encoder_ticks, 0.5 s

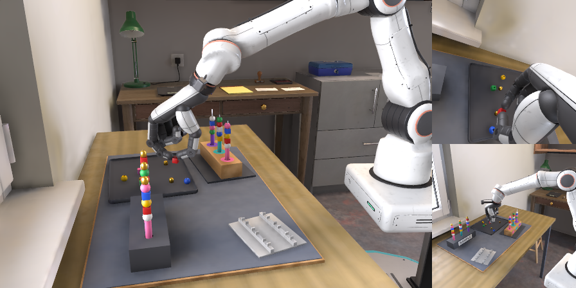R joints -14 20 93 -39 48 37, 708 119 84, -7 3 -100, 94 -33 -7, 0, tips 25 51 154, 26 80 157, 9 62 94, -14 58 83, -30 58 75. Torso joints 329. Base. Camera 623 981 427, -2 -94 -33, -100 2 0
1887,2271,3112,1603,2599,2467,0,25,51,154,26,80,157,9,62,94,-14,58,83,-30,58,75,329,0,0,2048

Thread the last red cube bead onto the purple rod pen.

2043,2128,3196,1893,2556,1961,0,26,57,152,27,74,154,9,64,90,-14,60,80,-30,59,72,329,0,0,2048
